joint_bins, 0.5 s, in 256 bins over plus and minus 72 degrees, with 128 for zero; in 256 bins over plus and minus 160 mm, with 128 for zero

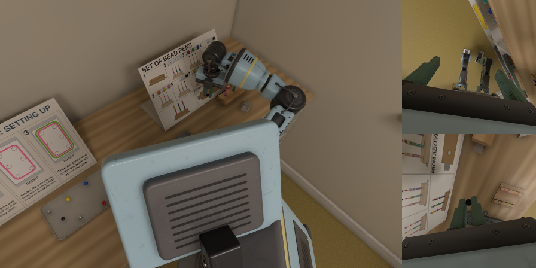R joints 113 130 -70 105 -80 99 -100, 159 -671 936, 1 0 -100, -97 23 -1, 11. L joints 151 38 -78 124 125 -100 92, 339 135 1044, 0 0 -100, 0 -100 0, 110. Torso joints 309. Base. Camera 217 66 1741, -4 -55 -83, -100 -5 8

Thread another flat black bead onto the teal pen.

123 130 128 90 124 131 88 0 128 128 128 128 128 128 128 255 127 128 128 128
